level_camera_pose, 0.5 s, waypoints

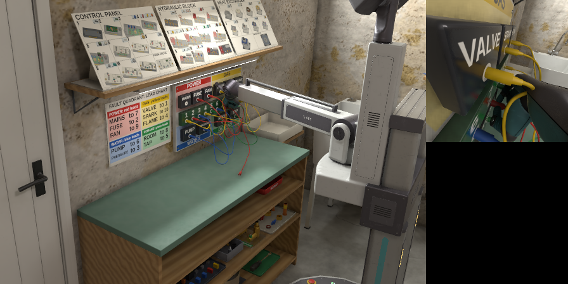R 84 806 2548, -39 87 29, 60 1 80, 0, tips 15 37 104, 19 57 102, 7 32 71, -8 29 64, -17 31 57. Base. Camera 1027, 1 37 93, 100 -2 0
R521701887461587529560501580000t500500500i500500500m500500500r500500500l500500500 B500500500

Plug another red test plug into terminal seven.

R520702887461588528559500580000t504516489i503486491m500500501l501500501
